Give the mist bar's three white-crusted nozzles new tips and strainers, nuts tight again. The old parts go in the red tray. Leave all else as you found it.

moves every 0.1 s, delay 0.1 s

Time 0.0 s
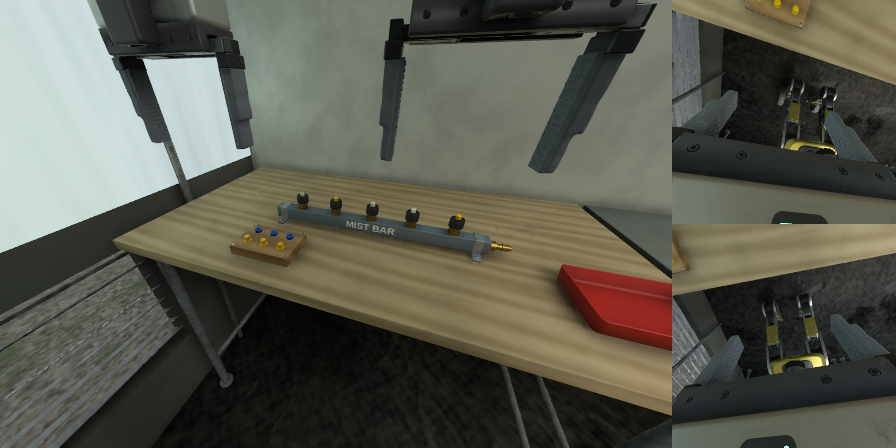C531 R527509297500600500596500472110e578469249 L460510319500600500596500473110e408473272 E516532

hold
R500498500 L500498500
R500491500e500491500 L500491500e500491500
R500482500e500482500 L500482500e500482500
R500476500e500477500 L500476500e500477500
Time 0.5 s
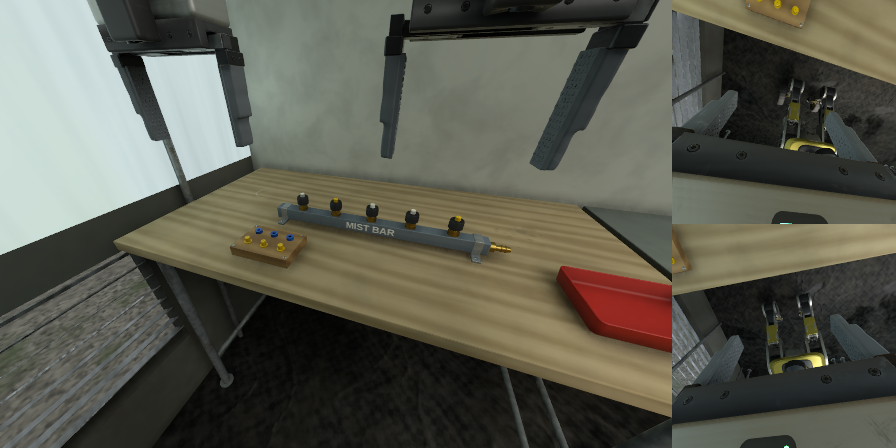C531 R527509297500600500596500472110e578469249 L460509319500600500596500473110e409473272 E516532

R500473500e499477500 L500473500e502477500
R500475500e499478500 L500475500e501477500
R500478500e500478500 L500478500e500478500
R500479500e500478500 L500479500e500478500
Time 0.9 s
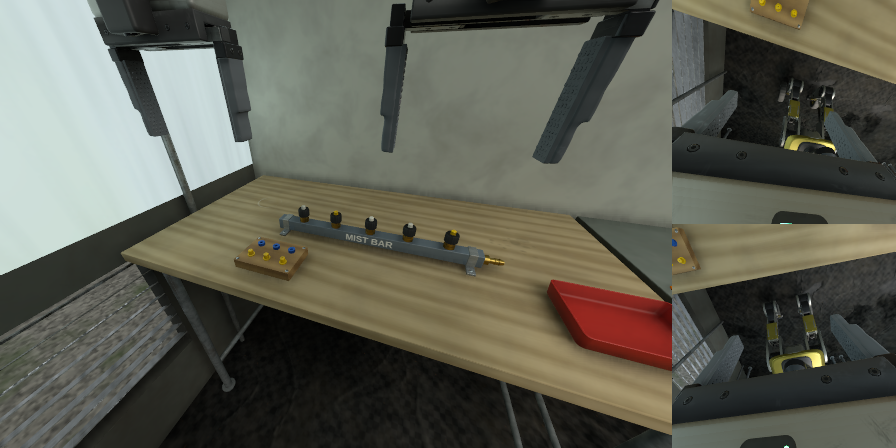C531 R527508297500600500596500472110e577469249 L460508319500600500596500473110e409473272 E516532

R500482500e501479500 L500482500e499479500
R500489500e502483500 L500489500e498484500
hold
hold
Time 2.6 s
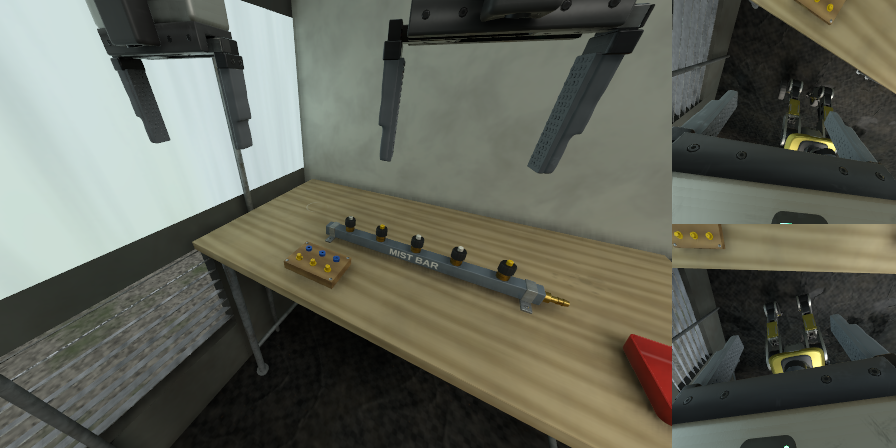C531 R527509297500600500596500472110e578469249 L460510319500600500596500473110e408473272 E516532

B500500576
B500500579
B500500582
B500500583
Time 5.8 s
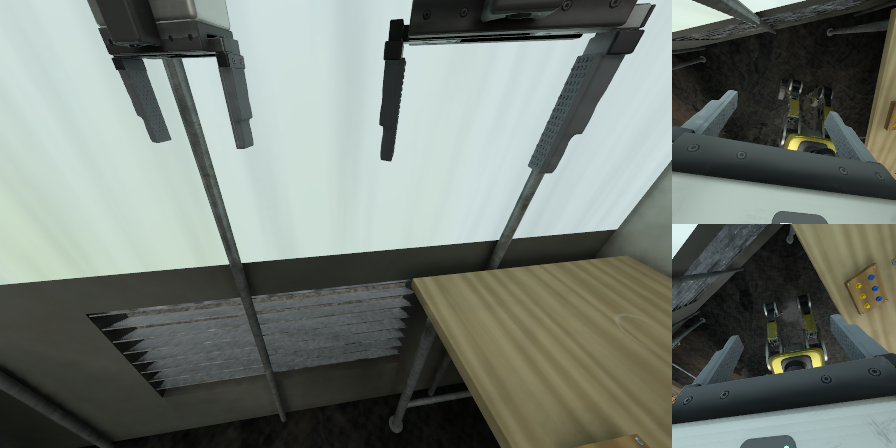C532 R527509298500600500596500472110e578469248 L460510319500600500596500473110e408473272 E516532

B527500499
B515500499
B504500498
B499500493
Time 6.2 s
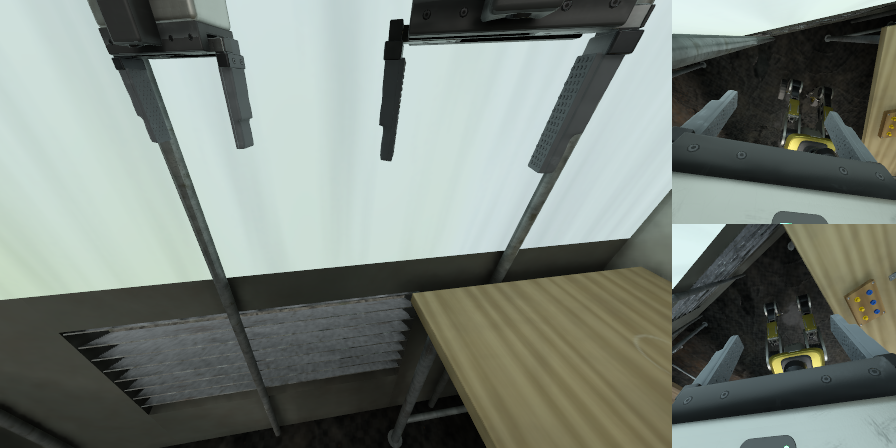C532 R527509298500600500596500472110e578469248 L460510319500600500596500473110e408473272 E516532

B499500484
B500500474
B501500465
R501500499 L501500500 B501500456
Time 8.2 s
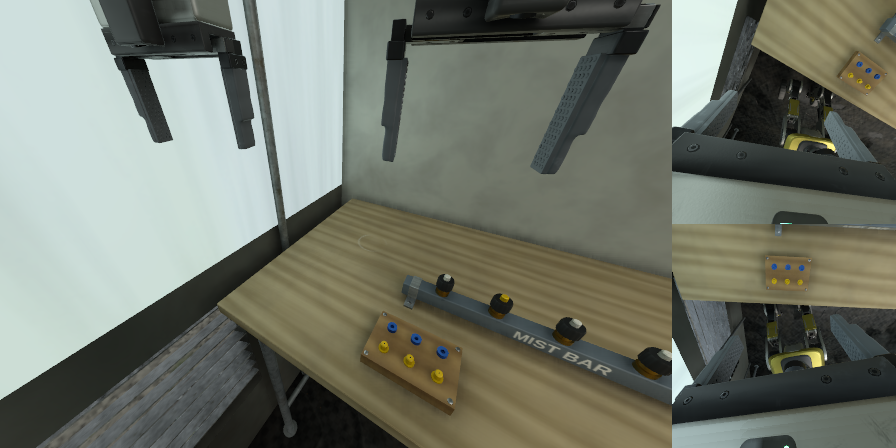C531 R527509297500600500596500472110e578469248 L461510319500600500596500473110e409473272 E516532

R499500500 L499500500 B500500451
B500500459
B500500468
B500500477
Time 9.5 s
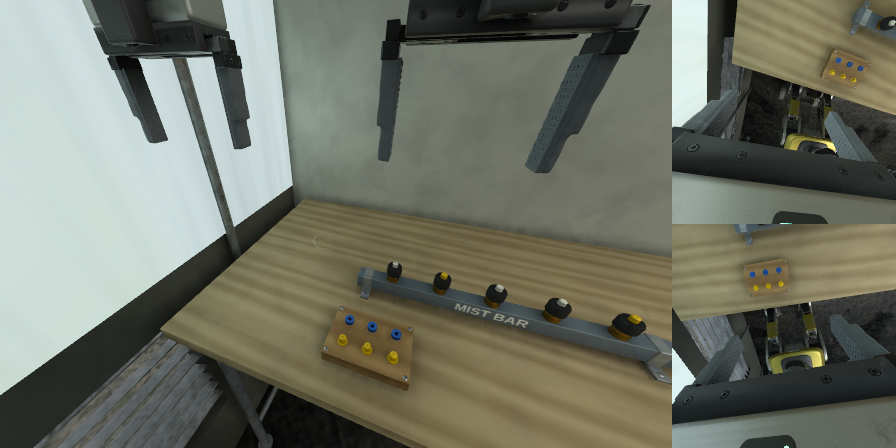C532 R523509299500600500597500477110e577469252 L456510317500600500597500477110e406473268 E513532

E400508
E388508
E397508
E424506
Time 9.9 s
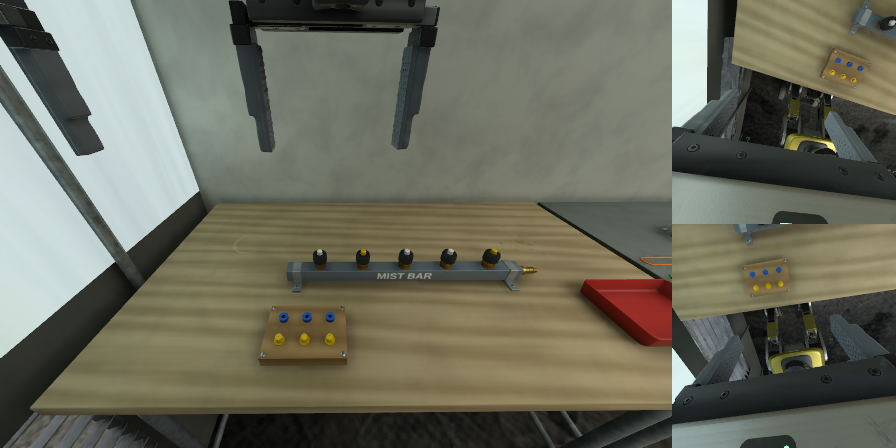C534 R491509302500600500598500520110e559468282 L422509291500600500598500520110e398472226 E488534

hold
hold
hold
hold
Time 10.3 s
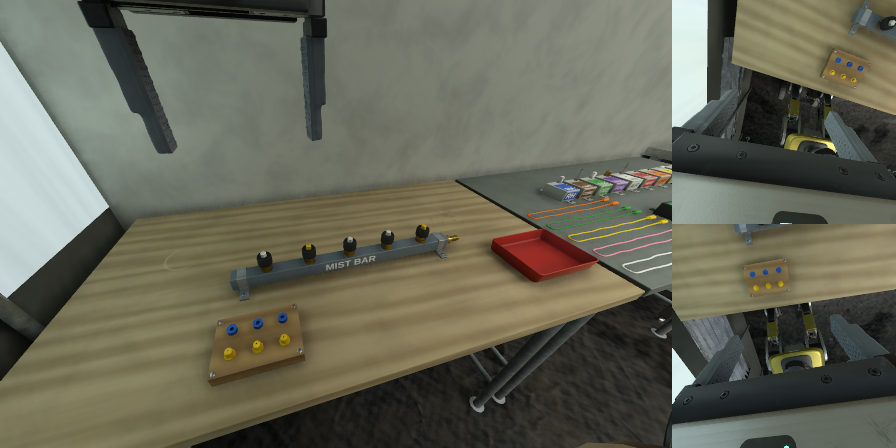C534 R480508300500600500594500534110e551468291 L414509279500600500594500534110e399472211 E480534

hold
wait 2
R497508505500503500460 L493500502e494505503
R494518511500507500460 L485500503e489510506
R490530519500511500460 L476501506e489510506
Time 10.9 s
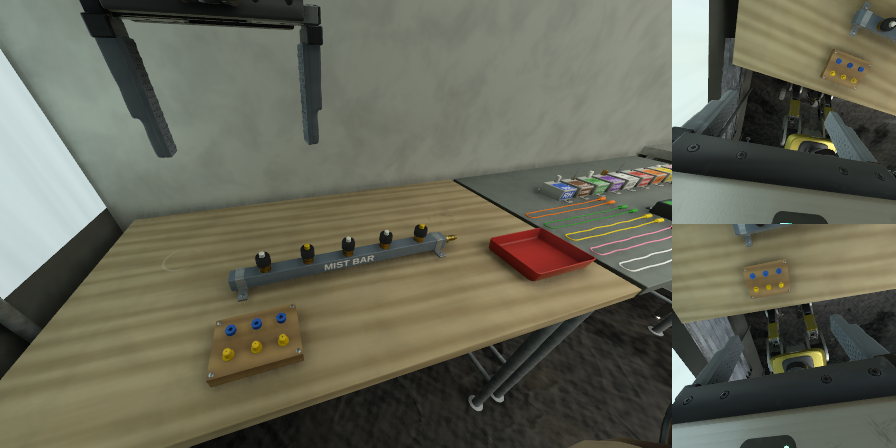C534 R479512302500600500596500530080e550469292 L411509280500600500594500534110e397474212 E480534

R487537524500514500488 L472500507e492507506
R486542527500516500500 L477500505
R485544528500517500500 L484500504
R485544528500517500500 L491500502
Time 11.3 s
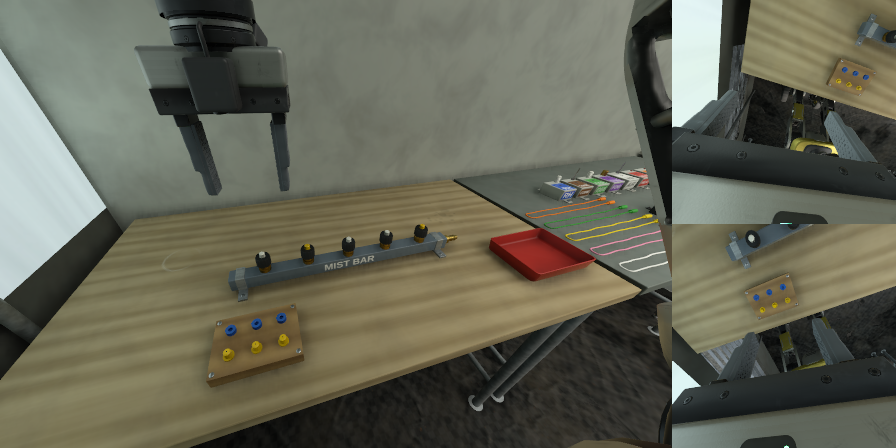C534 R474529313500600500600500507068e544474298 L401509282500600500594500534110e395476213 E480534

R485543528500517500500e481515512
R485544528501517501500e480516511
R485544527501517501500e479519511
R486544528500516500500e478523512
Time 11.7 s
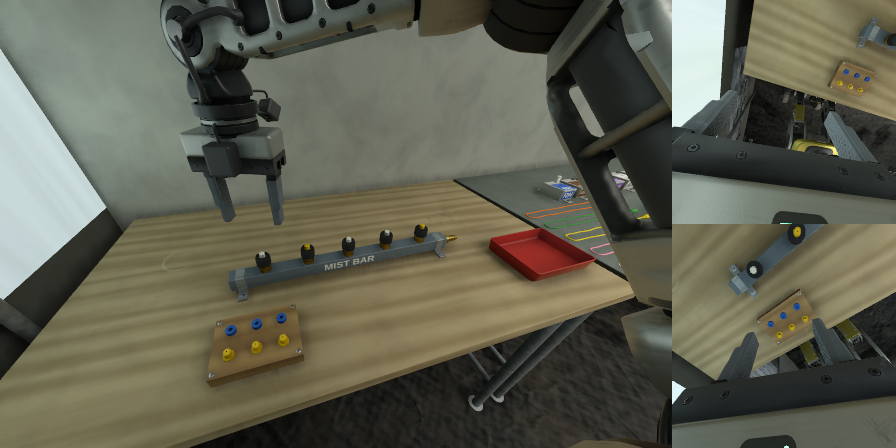C534 R467548325500600500598500482068e535481303 L401509282500600500594500534110e395476214 E480534

R486543528500516500500e477525512
R486542527501516500500e479530514
R487539524501515500500e483533515
R491531516500511501500e488525511
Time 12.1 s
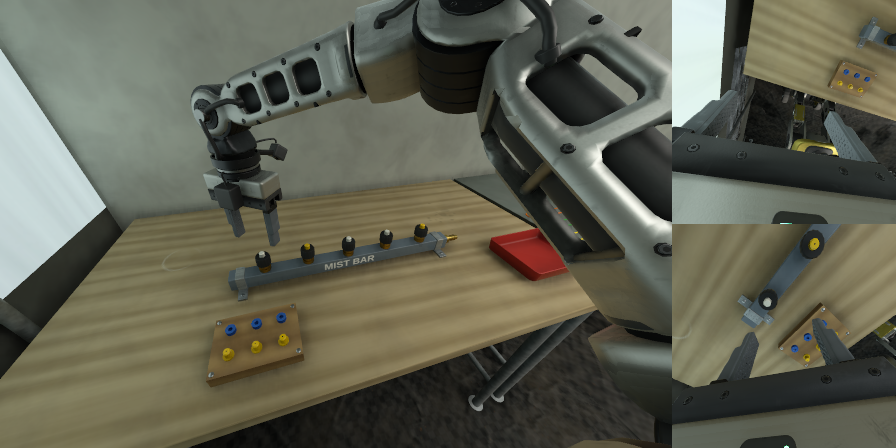C534 R461565336501600500592499460068e526494309 L401509282500600500594500534110e395476214 E480534

R495521508500511501500e494515506
R498510503501524500500e498509504
R499503501501539500500e500503501
R500500500500546500500e501501501
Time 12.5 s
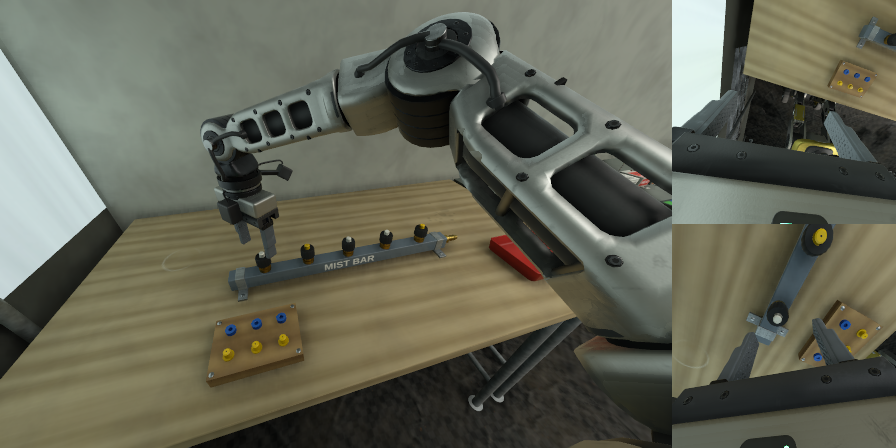C534 R460571339500600500572500431068e524499311 L401509282500600500594500534110e395476214 E480534

R500500499500548500500
R500500500500548500500e501501501
R500500500500548500500
R501500500500548500500e501500500
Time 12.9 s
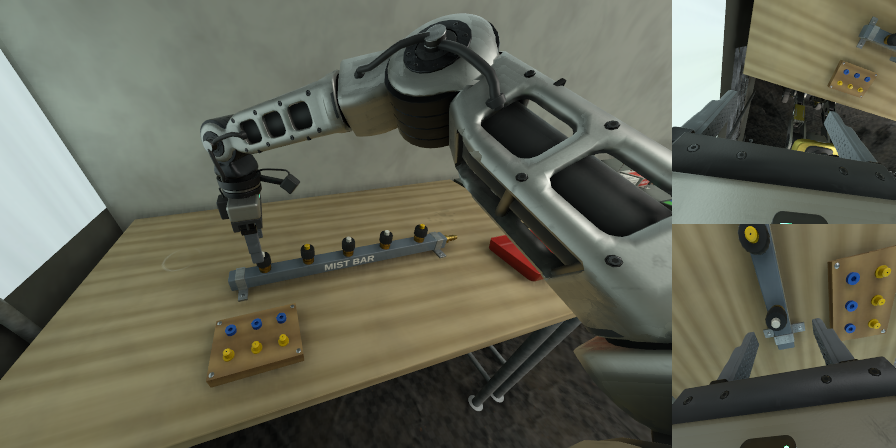C534 R460572339500600500511500401068e524499311 L401509282500600500594500534110e394476214 E480534

R500499500500545500500
R500500500500529500500
R500500500500511500500
R500500500
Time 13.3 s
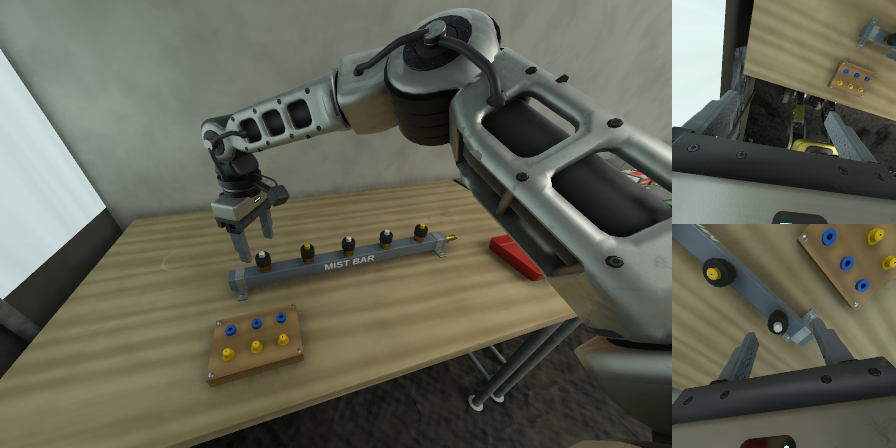C534 R460571339500600500468500405068e524498311 L401509282500600500594500534110e395476214 E480534

hold
R500501501
R499511505
R499520509500500500479
R499524507
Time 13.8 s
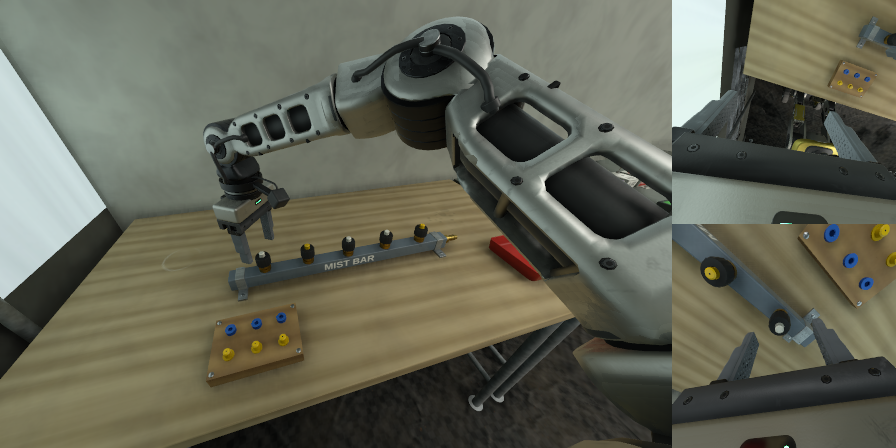C534 R460575341500600500468500405064e523501312 L401509282500600500594500534110e395476214 E480534

R500521503e501516507
R500517500e503514507
R500513500e502511505
R500509500
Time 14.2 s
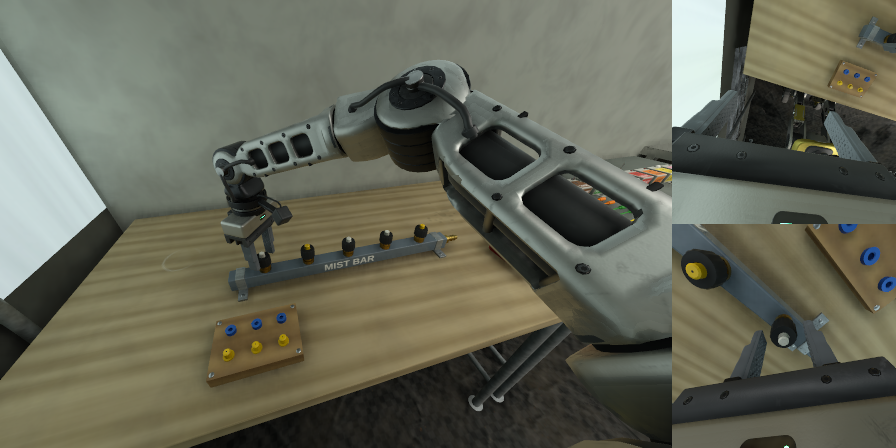C534 R460583341500600500468500405047e523507314 L401509282500600500594500534110e394476214 E480534

R500505500
hold
hold
R500500500500500500473
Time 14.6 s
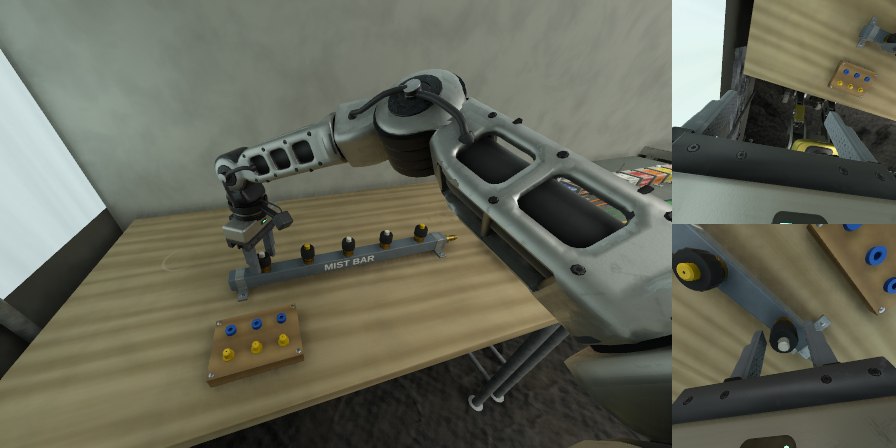C534 R460584341500600500468500405047e523508314 L401509282500600500594500534110e394476214 E480534

hold
hold
hold
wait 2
R500500500500480500500
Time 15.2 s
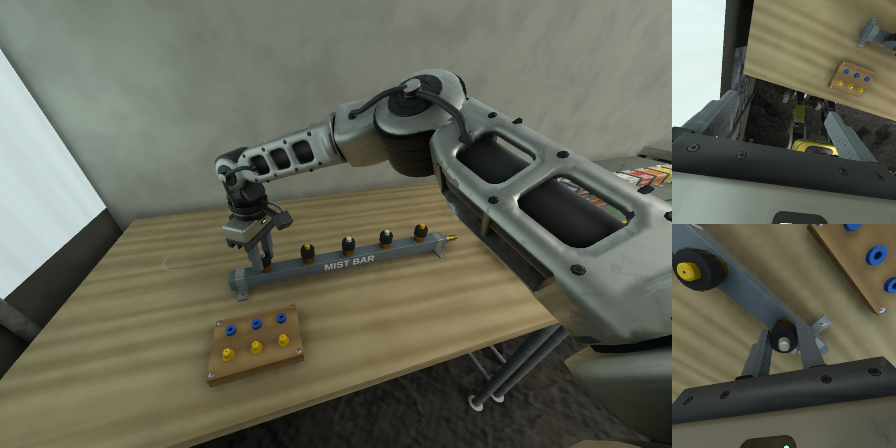C534 R460584341500600500468500405031e523508314 L401509282500600500594500534110e395476214 E480534

R500499500500459500500
R500499500500450500500
R500499500500450500500
R500499500500450500500
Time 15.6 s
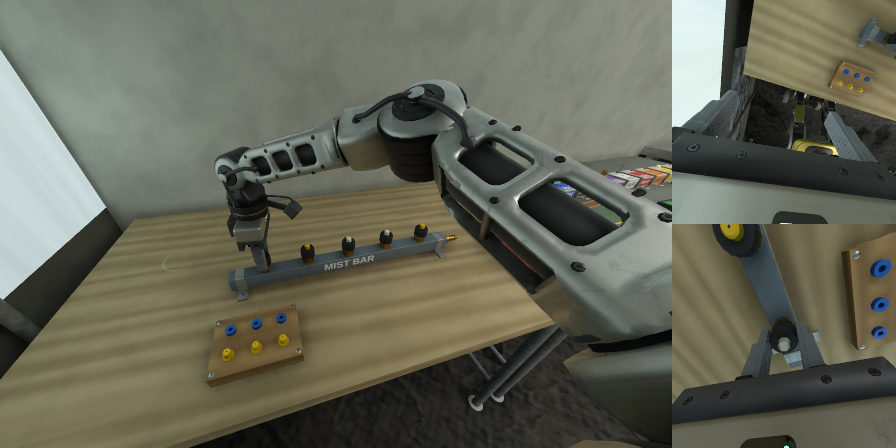C534 R460584341500600500532500405031e525511316 L401509282500600500594500534110e395476214 E480534

R500499500500450500500
R500499500500450500500e502502501
R500499500500450500500
R500499499500449500500
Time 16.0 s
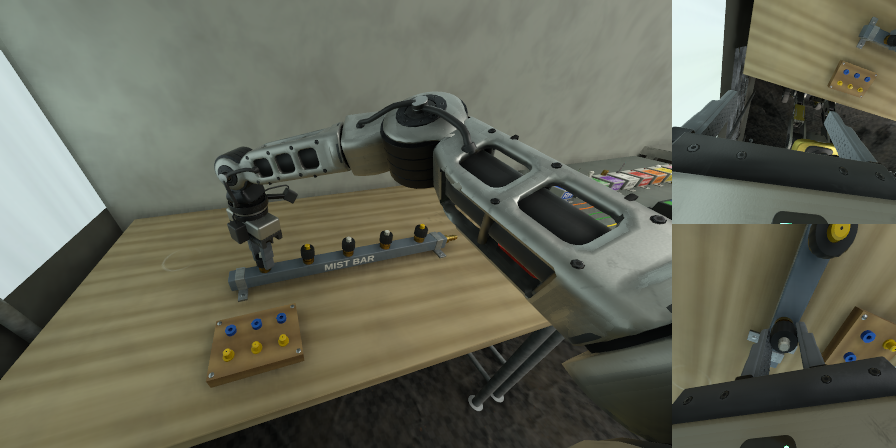C534 R460584341500600500587500451031e526513317 L401509282500600500594500534110e395476214 E480534

R500499499500449500500
R500499499500450500500
R500499499500450500500
R500499499500449500500
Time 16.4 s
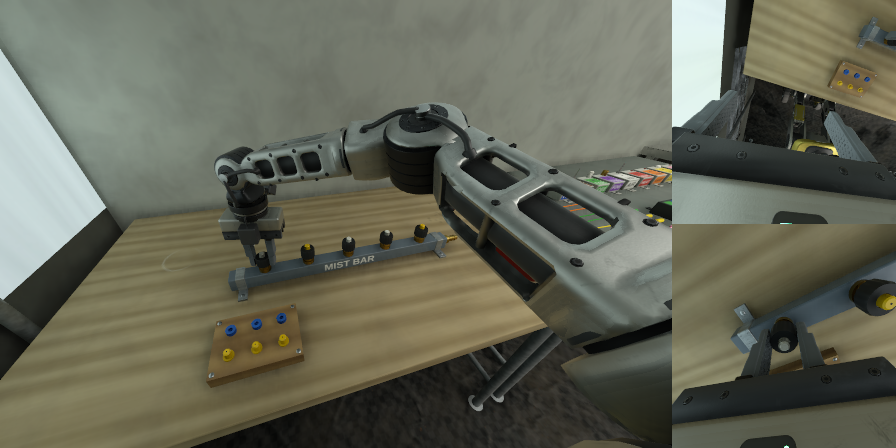C534 R460584341500600500598500522031e527515318 L401509282500600500594500534110e395476213 E480534

R500499499500449500500
R500499499500450500500e501503501
R500499499500453500500
R500500500500470500500
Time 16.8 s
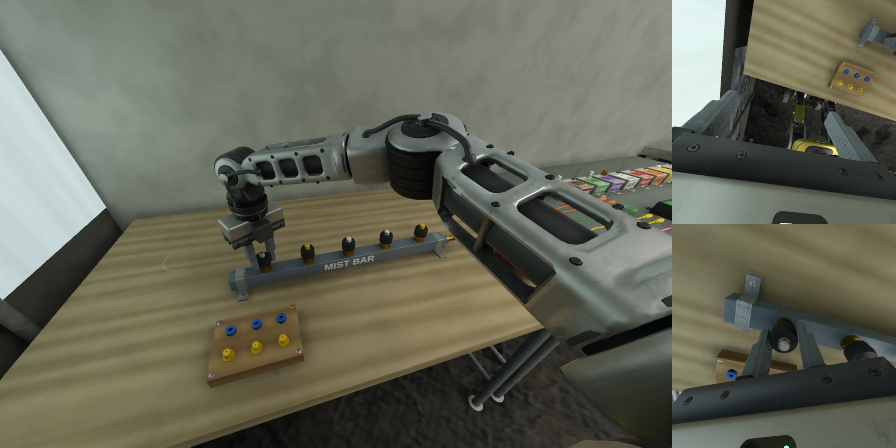C534 R460584341500600500559500581031e527517318 L401509282500600500594500534110e395476213 E480534

R500500500500488500500
hold
hold
R500500500500502500510
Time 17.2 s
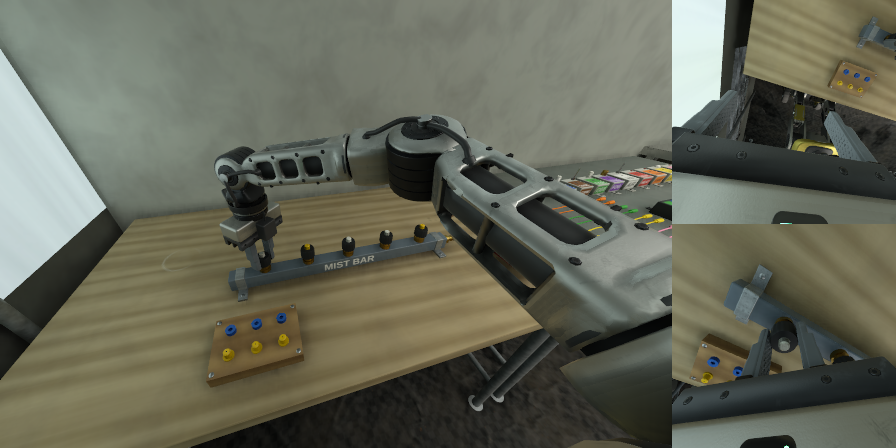C534 R460584341500600500550500587031e527518318 L401509282500600500594500534110e394476214 E480534

R500500500500507500500
R500500500500524500500
R500500500500542500500e499494498
R500500500500553500500
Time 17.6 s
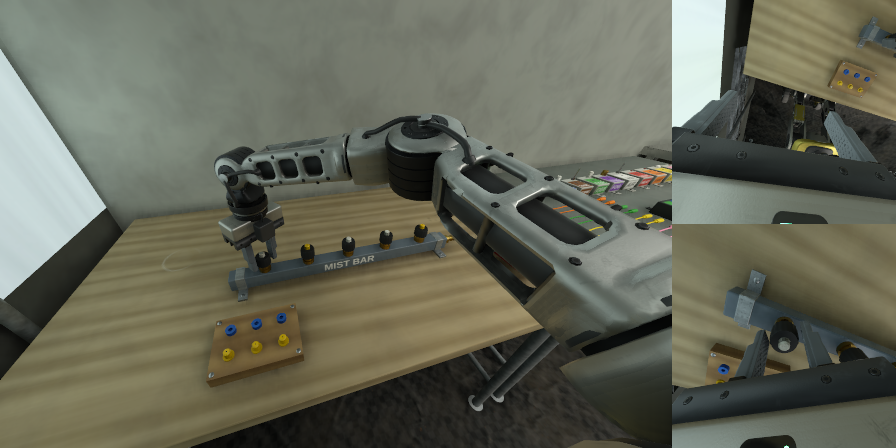C534 R460584341500600500576500565041e527517318 L401509282500600500594500534110e394476214 E480534

R500499499500556500500
R500499500500557500500
R500500500500557500500
R500501500500557500500e497492497
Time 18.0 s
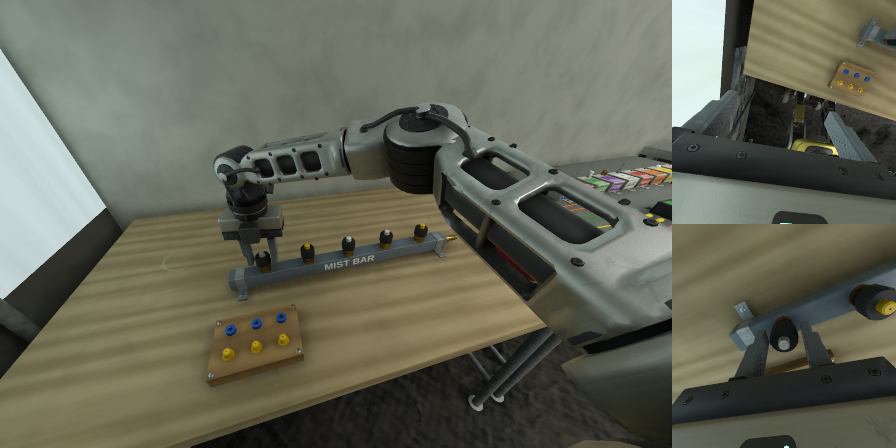C534 R460584341500600500599500489041e526514317 L401509282500600500594500534110e395476214 E480534

R500500500500557500500
R500499500500557501500
R500500500500557501500
R501500500500557500500
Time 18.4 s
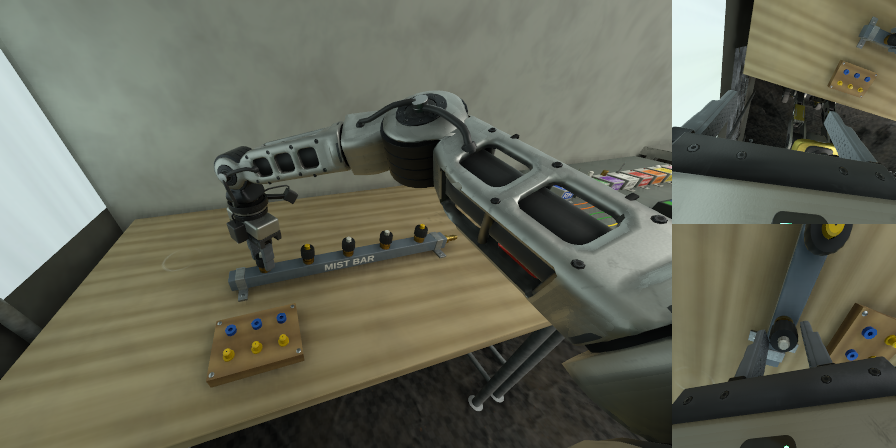C534 R460584341500600500559500419041e525512316 L401509282500600500594500534110e394476214 E480534

R500500500500557500500e495492496
R500500500500557500500
R499500500500556500500
R500500500500556500500
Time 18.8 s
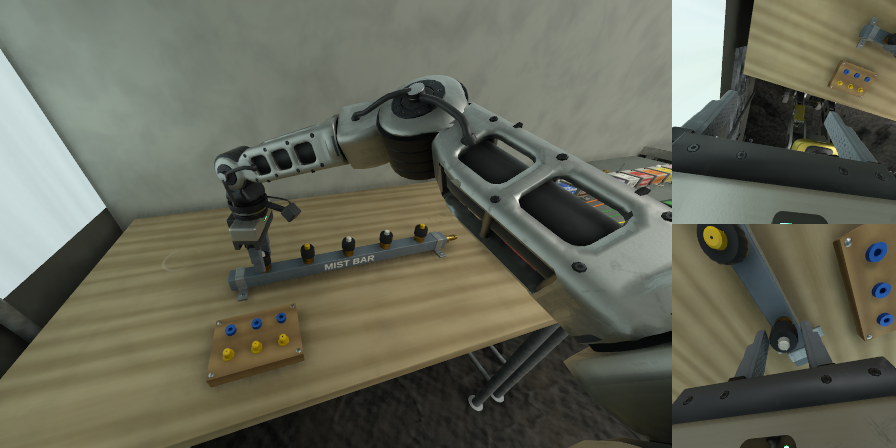C534 R460584341500600500480500402041e524508315 L401509282500600500594500534110e395476214 E480534

R500500500500557500500
R500500500500557500500e499497498
R500500500500557500500
R500500500500557500500e501500500
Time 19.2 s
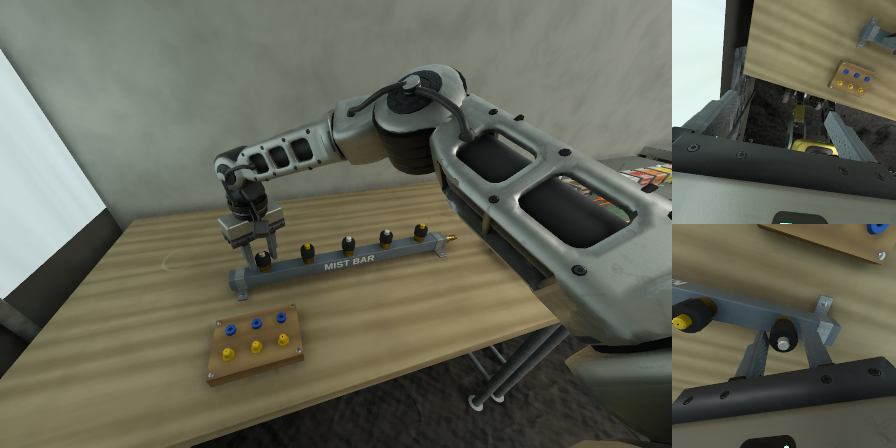C534 R460584341500600500414500449041e523507314 L401509282500600500594500534110e395476214 E480534

R500500500500557500500
R501500500500557500500e502502502
R500500500500557500500
R500500500500557500500e500502501
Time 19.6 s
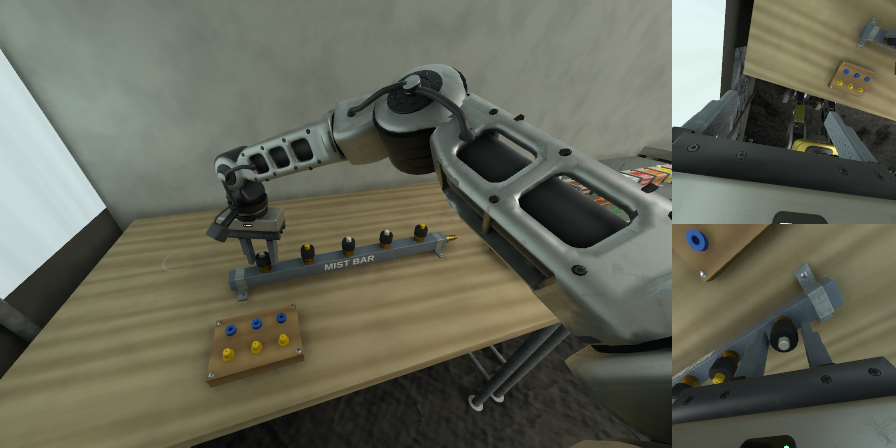C534 R460584341500600500404500529041e523507314 L401509282500600500594500534110e394476214 E480534

R500500500500557500500
R500500500500557500500e501502501
R500500500500557500500
R500500500500557500500
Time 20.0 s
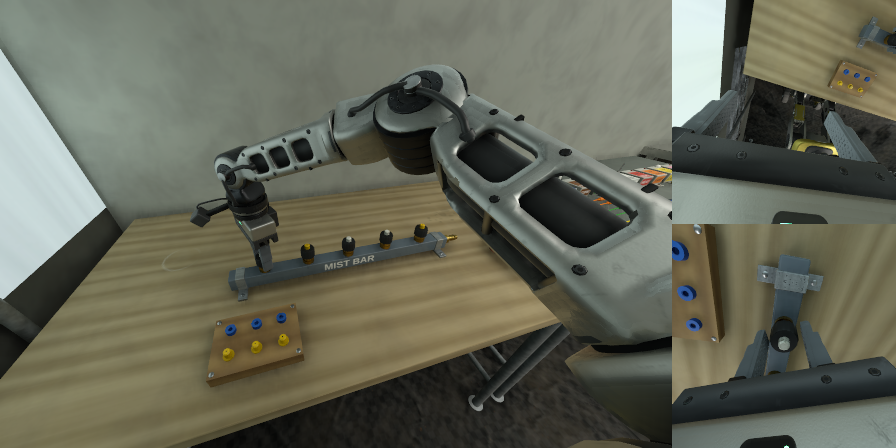C534 R460584341500600500457500590041e523507314 L401509282500600500594500534110e395476214 E480534

R500500500500553500500
R500500500500534500500
R500500500500509500480
R500500500500479500500
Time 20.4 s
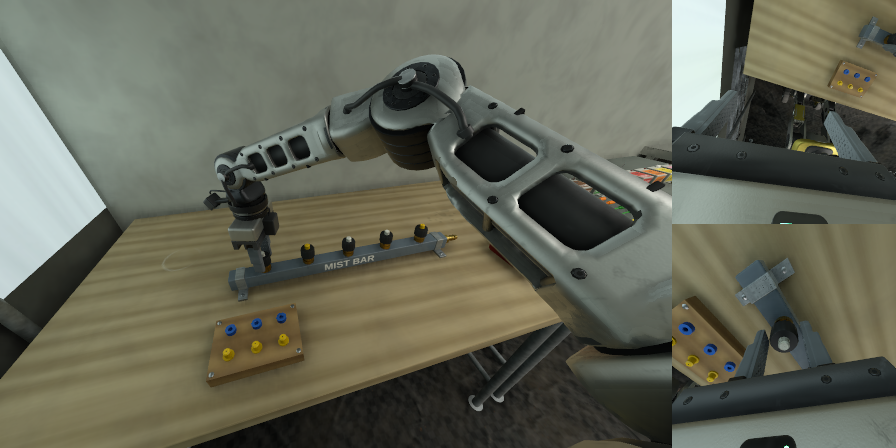C534 R460584341500600500505500600031e522505313 L401509282500600500594500534110e395476214 E480534

R500500500500455500500
R500500500500444500500
R500500500500443500500
R500500500500443500500
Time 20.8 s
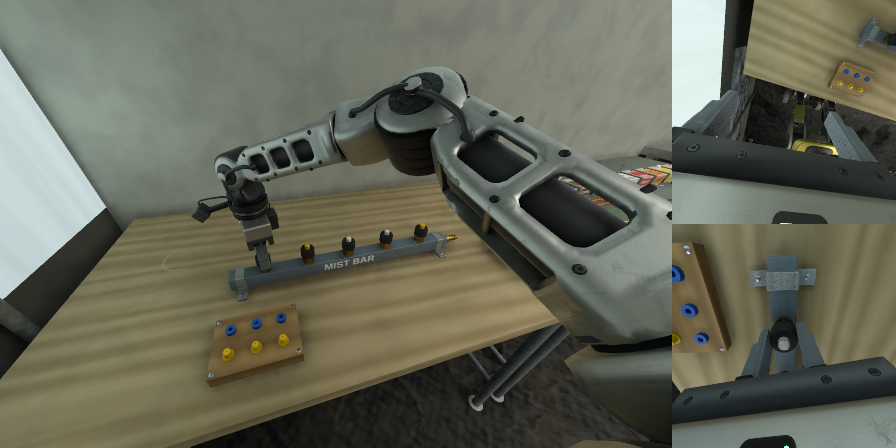C534 R460584341500600500437500578030e524508315 L401509282500600500594500534110e395476214 E480534

R500500500500443500500
R500500500500443500500
R500500500500442500500
R500500500500442500500
